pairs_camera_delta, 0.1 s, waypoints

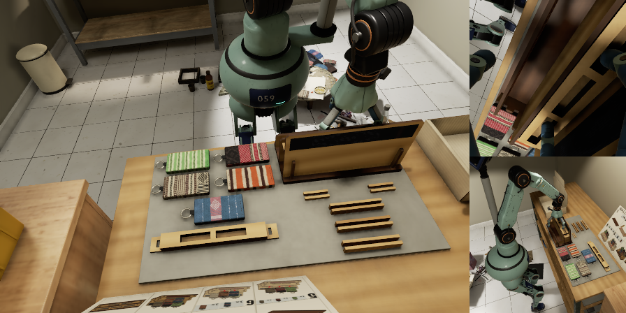R 260 -75 678, 6 56 83, 9 82 -56, 122, tips 0 -69 146, 60 34 146, -60 34 146. Base. Camera 612, -8 -64 -76

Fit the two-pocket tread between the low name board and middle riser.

position x=-24 y=-33 z=-19 grip=+2 thumb thumb_x=+0 thumb_y=-1 thumb_z=+0 index index_x=+1 index_y=+1 index_z=+0 middle middle_x=-1 middle_y=+0 middle_z=+0 | base forward=+0 left=+0 turn_left=+0.0
